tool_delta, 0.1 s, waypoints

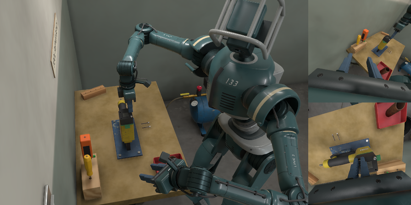R -116 912 1151, 2 100 -1, 20 -1 -98, 7. L -25 814 701, -67 48 57, 64 -1 76, 44. Base. Camera 1147, -1 61 79, 100 1 0

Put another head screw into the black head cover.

R500500502500500500513 L500500500500500500499 B500501500
